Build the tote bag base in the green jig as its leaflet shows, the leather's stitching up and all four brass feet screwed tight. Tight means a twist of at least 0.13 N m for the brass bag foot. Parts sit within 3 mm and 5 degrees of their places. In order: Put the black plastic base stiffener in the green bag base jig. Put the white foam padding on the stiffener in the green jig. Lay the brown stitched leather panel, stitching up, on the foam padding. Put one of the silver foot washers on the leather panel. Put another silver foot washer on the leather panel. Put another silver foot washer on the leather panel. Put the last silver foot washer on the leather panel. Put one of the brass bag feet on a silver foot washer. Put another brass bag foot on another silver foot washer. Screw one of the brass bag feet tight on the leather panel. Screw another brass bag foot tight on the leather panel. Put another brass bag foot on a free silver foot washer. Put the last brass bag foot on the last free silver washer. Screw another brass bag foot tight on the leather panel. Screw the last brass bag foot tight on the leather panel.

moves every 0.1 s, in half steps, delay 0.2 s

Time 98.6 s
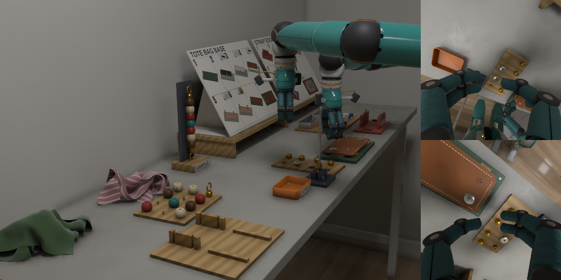C515 R581601610501600500490500401029t500477629i512523631m488522631e629549665 L543582587501600501508499600030t500524630i512477631m488477631e580524521

R440518434499566503500 L463498471499490503500
R455524450499550503500 L483500487499496503500
R474526474501536502500 L495498496
R487518491501520502500
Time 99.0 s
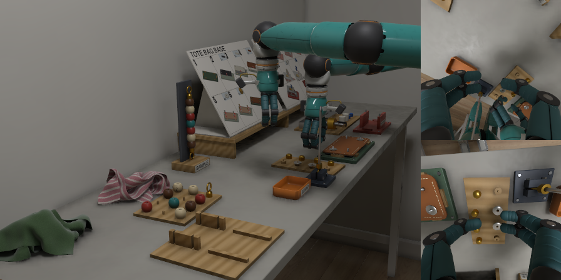C515 R569605597501600500441500419029t500477629i512523631m488522631e624550647 L534582580500600500499500600030t500524630i512477631m488477631e580524520

R494506499499506503500 L501500502500500500500
hold
hold
hold
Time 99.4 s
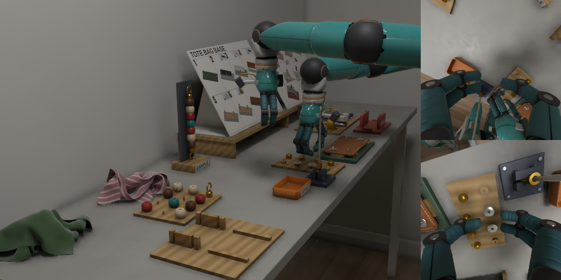C515 R567607595500600500434500425029t500477629i512523631m488522631e623551644 L534582580500600500499500600030t500524630i512477631m488477631e580524520

R502514503
R505526504
R505532504
R501530502
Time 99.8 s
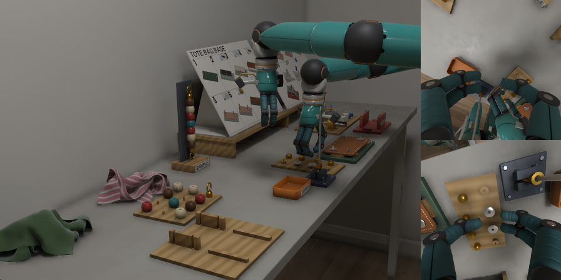C515 R568610596500600500434500425029t500477629i512523631m488522631e624553645 L534582580500600500499500600030t500524630i512477631m488477631e580524520

R500528500
R500524500
R500514500
hold
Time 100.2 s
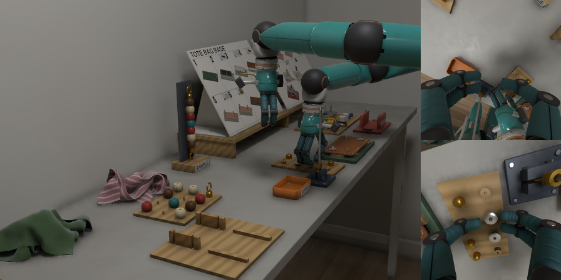C515 R568616596500600500434500425029t500477629i512523631m488522631e625556644 L534582580500600500499500600030t500524630i512477631m488477631e580524520

hold
Rt500504500i500495499m500495499
Rt500505500
Ri500495500m500495500
Rt500503500i500495500m500495500
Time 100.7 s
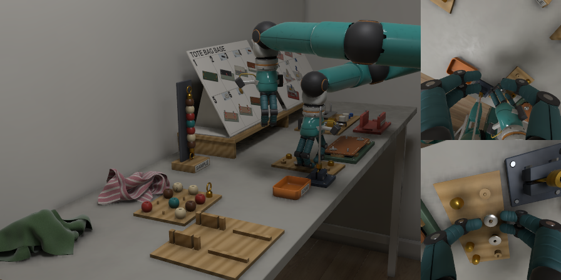C515 R568617596500600500434500425022t500480629i512520631m488519630e625556644 L534582580500600500499500600030t500524630i512477631m488477631e580524520

Rt500502500i500495500m500495500
Rt500503500i500495500m500495500
Rt500503500i500495500m500495500
Rt500500499i500499499m500499499
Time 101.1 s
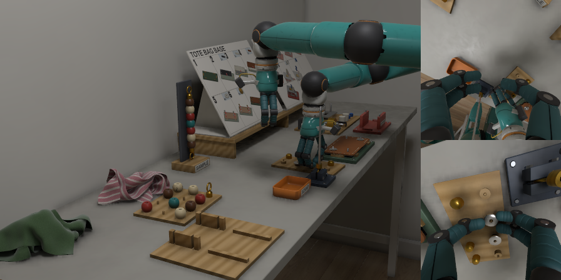C515 R568617596500600500434500425015t500482630i512515631m488514631e625556644 L534582580500600500499500600030t500524630i512477631m488477631e580524520

Rt500502497i500498498m500498498
Rt500503497
Rt500504498i500497499m500497499
hold
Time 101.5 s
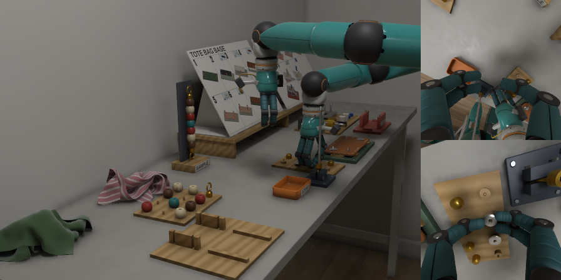C515 R568617596500600500434500425015t500482629i512514631m488514631e625556644 L534582580500600500499500600030t500524630i512477631m488477631e580524520

hold
R500488500
R501476502
R502464503
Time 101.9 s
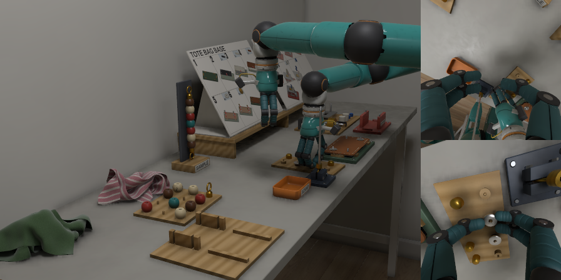C515 R568616596500600500434500425015t500482629i512514631m488514631e625556645 L534582580500600500499500600030t500524630i512477631m488477631e580524520

R506460510 L501500502t500499500
R516452530501502497500e502474541 L512502511500498500500
R530450552501504497500 L528504525500496500500
R544460578499506498500 L552508550500492500500e501492513
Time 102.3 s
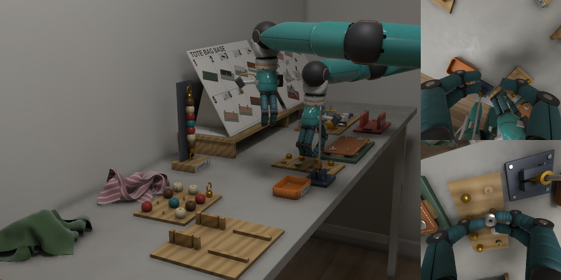C515 R570607599500600500434500425015t500482629i512514631m488514631e624552649 L535582581500600500498500600029t500524630i512477631m488477631e580524520

R558478596499506498500 L573516568500488500500
R563492605500506500500 L580536575500486500500
R563498605502506499500 L577562570499486498500
R560500604501506497500 L554584549499486498500
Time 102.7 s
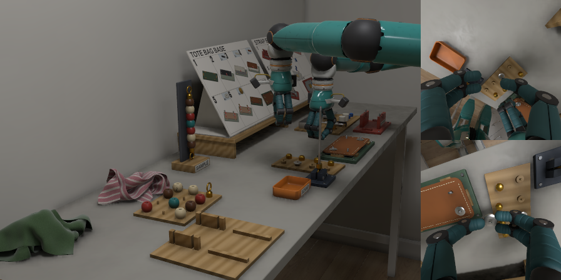C515 R582601619499600500431499428015t500482629i512514631m488514631e633552672 L549586594500600500490500600029t500523630i512477631m488477631e580525525

R560500604499506498500 L532594529500488500500
R561502606499506498500 L518580514502492499500
R561506601501506497500 L510550508502494499500
R557512594501506497500e581488565 L504522502
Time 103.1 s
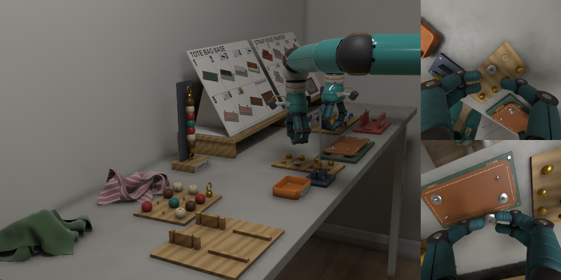C515 R595601641500600500427499431015t500482629i512514631m488514631e649553692 L558604602500600500482500598029t500523630i512477631m488477631e579534530

R548520581 L500508500
R533524557500502500500
R518526529500502500500
R506514510502502499500
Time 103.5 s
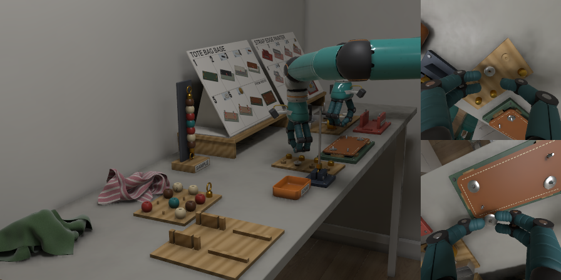C515 R606605658500600500425500433015t500482629i512514631m488514631e665551703 L558607602501600500480500598029t500523630i512477631m488477631e579535531

R502506503
hold
hold
hold
L502514499501500502500
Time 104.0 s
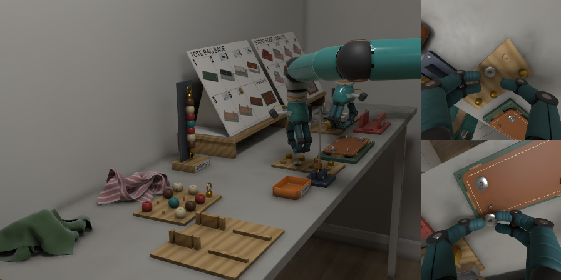C515 R607607660501600500425501434015t500482629i512514631m488514631e666552704 L558607602501600500480500598029t500523630i512477631m488477631e579535531

L503528498
L503534498
L503532501
L501528502
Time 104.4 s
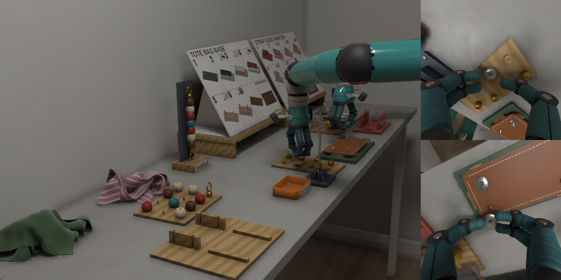C515 R607607660501600500425501434015t500482629i512514631m488514631e666552704 L559612602500600500480500598029t500523630i512477631m488477631e579538531

L500524500
L500514500
Rt500504499i500496498m500496498
hold
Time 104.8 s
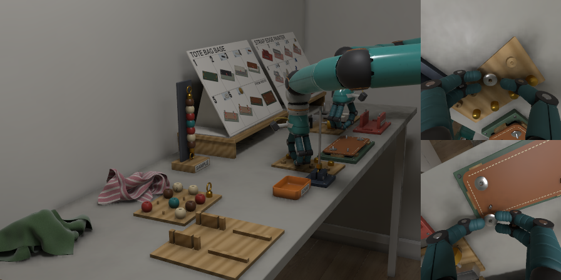C515 R607607660501600500425501434015t500482629i512514631m488514631e666552704 L559617602500600500480500598029t500523630i512477631m488477631e580541531

Lt500496500i500505500m500505500
Lt500495500
Li500505500m500505500
Lt500497500i500505500m500505500
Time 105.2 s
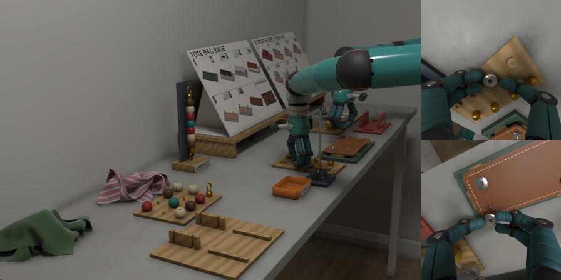C515 R607607660501600500425501434015t500482630i512514631m488514631e666552704 L559617602500600500480500598023t500520630i512480631m488480631e580540531

Lt500498500i500505500m500505500
Lt500497500i500505500m500505500
Lt500497500i500505500m500505500
Lt500499500i500505500m500506500
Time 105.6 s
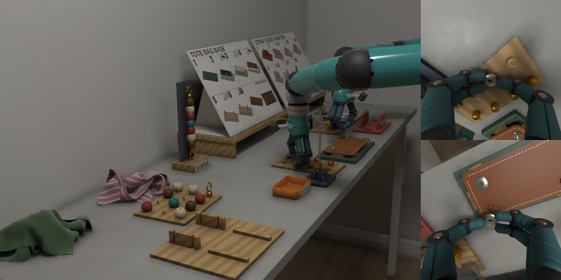C515 R607607660501600500425501434015t500482630i512514631m488514631e666552704 L559617602500600500480500598014t500517630i512486631m488486631e580540531

Lt500499498i500502498m500502498
Lt500497497i500502497m500502497
Li500501498m500501498
hold
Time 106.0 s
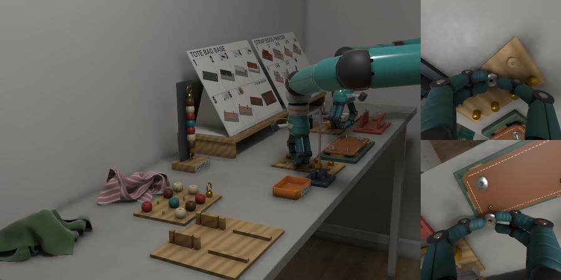C515 R607607660501600500425501434015t500482630i512514631m488514631e666552704 L559617602500600500480500598013t500518630i512487631m488487631e580540531

hold
R500500500500506500500 L500488500
R500500500498514501500 L500476500
R500500500498518501500 L504466502500502500500
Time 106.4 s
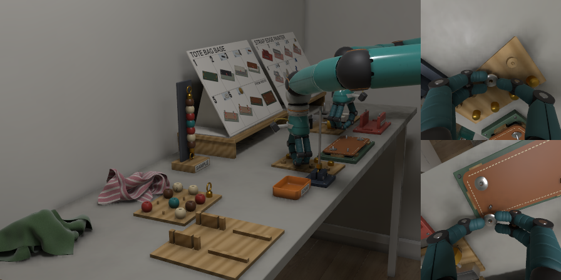C515 R607607660501600500424501435015t500482630i512514631m488514631e666552704 L559616602500600500480500598013t500517629i512487630m488487630e580540531

R503502501500516500500 L512460504500506500500
R501502502500510500500 L531450511498512501500
R500500500 L555446520498520501500
L584460532499530498500
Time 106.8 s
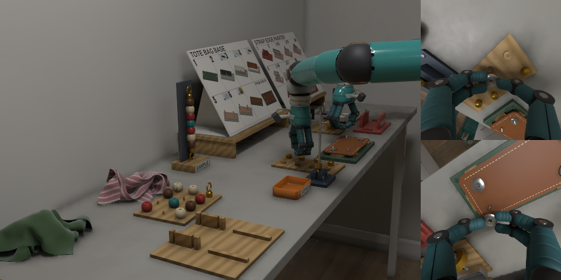C515 R607607660500600500417500444015t500482630i512514631m488514631e667553704 L562607603499600500485500599013t500517629i512487630m488487630e579535531

L605478540499538498500
L612494543499538498500
L612502543499536498500
L603514540500532500500e510502550
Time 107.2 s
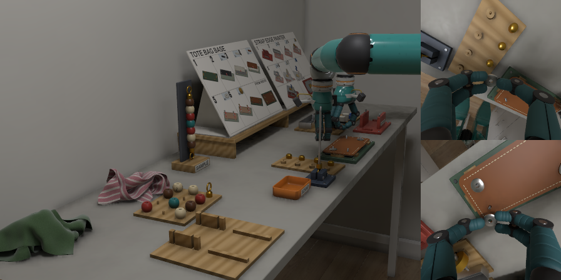C515 R607607660500600500417500444015t500482630i512514631m488514631e667553704 L583601611499600500510500599013t500517629i512487630m488487630e580532536

L588522532500526500500e511506547
L560526521501518497500
L532526513501512497500
L513516506
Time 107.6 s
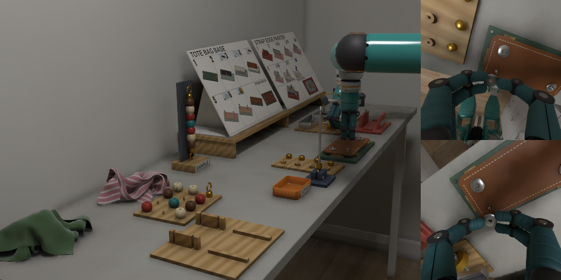C515 R607607660500600500417500444015t500482630i512514631m488514631e667553704 L602605618500600499530501596013t500517629i512487630m488487630e582533546

hold
Ri500498499
hold
hold
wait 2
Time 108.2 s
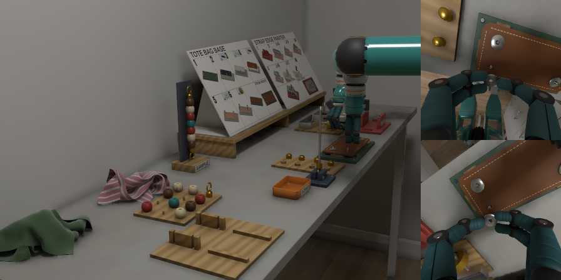C515 R607607660500600500417500444015t500482630i512514631m488514631e667553704 L603608619500600500532500595013t500517629i512487630m488487630e583535548

R506508494 L491508501
R509518487 L483516503
R509522487 L484518505
R508520490502500499500 L489518505501500502500
R506518494 L494518501
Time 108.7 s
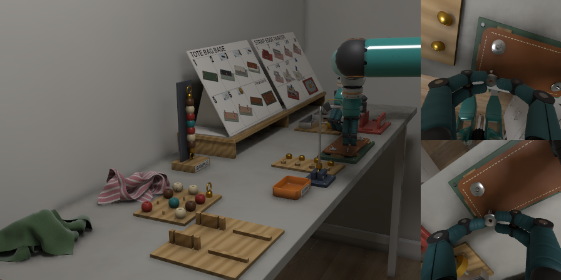C515 R608610658500600500417500444015t500482630i512514631m488514631e667555704 L601610619500600500532500595013t500517629i512487630m488487630e583536548

R501516497 L497516499
R500514500 L498514501
R500512500 L500512500
R500508500 L500508500
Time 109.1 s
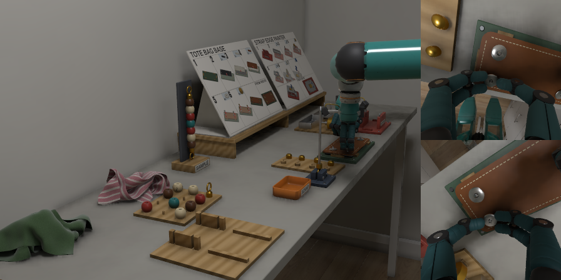C515 R609614657500600500417501444015t500482630i512514631m488514631e667556703 L600614620499600500532500595013t500517629i512487630m488487630e583538548

L500502500
hold
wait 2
R500500500t500503498m500498499 L500498500t500498499
R500498500t500501500i500499500m500499500 L500496500t500499500i500501500m500501500
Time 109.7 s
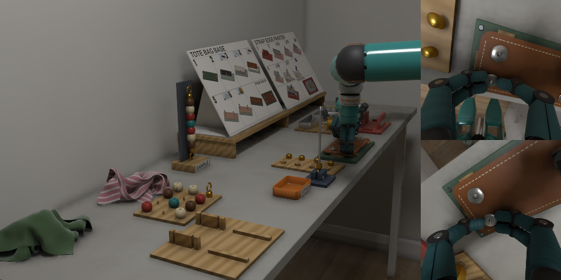C515 R609614657500600500417501444015t500482630i512514631m488514631e667557703 L600615620499600500532500595013t500517629i512487630m488487630e583539548

Rt500499500i500501500m500501500 L500496500t500501500i500499500m500499500
R500494500t500498500i500502500m500502500 L500496500t500502500i500497500m500497500
R500488500t500496500i500504500m500504500 L500488500t500504500i500496500m500496500
R498478501t500494500i500508500m500508500 L499476498t500507500i500492500m500491500
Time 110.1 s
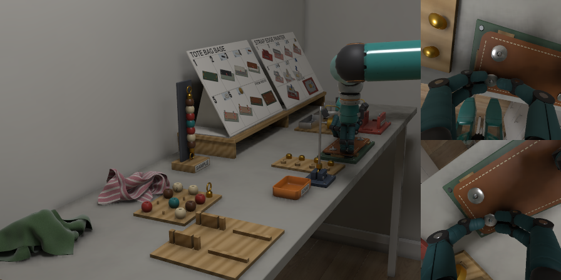C515 R609614657500600500417501444016t500481630i512514631m488514631e667557703 L600614620499600500532500595015t500518630i512486630m488486631e583539548

R498458501t500496500 L495454492t500505500i500493500m500493500
R500440500t500498499 L490440485t500502500
R500444500t500500499 L487446480
R500458500 L490462480
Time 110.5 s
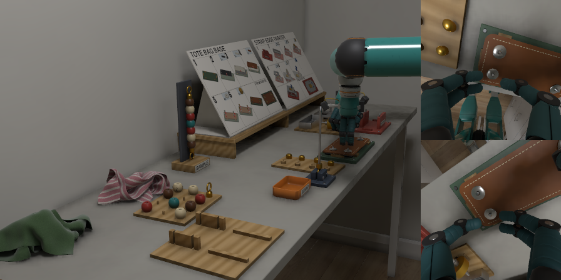C515 R609605657500600500417500444028t500476630i512522631m488522631e666553704 L599605618499600500532500595029t500524630i512479630m488478631e582533545

R500478500 L495482489
hold
L498500501
hold
